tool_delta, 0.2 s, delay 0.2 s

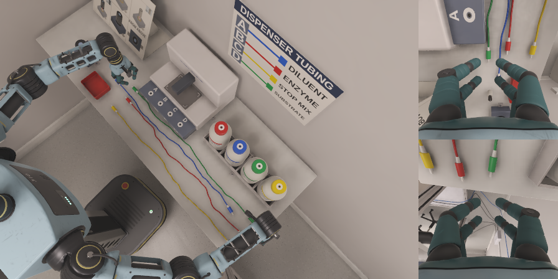R 230 1098 -85, 16 97 -17, 63 3 78, 23, tips 19 -20 131, 19 20 131, -19 20 131, -19 -20 131. L -359 1073 573, 6 100 -6, -75 0 -66, 24, tips 19 20 131, 19 -20 131, -19 -20 131, -19 20 131. Base. Camera 1197, 1 97 26, 100 -1 0

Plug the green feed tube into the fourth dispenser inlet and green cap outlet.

R545505477498534519500t500500500i500500500m500500500r500500500 L496498519500498500501t500500499i500499499m500499499r500501499 B500500500
